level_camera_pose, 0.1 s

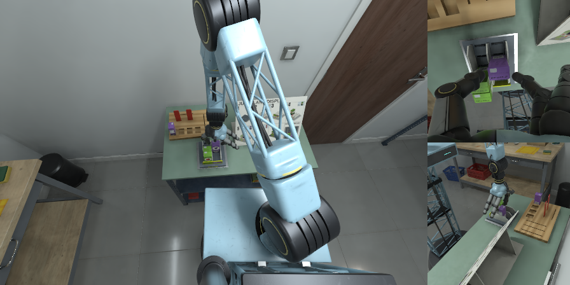R 12 938 529, 0 100 1, 100 0 -8, 58, tips 0 -42 176, 30 123 158, 0 39 178, -30 123 158. Base. Camera 1070, 0 87 49, 100 0 0
R503735382500600501600500492058t500500500i500500500m500500500r500500500 B500500500

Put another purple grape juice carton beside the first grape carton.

R498730385500600501599500485057i500501499r500501499
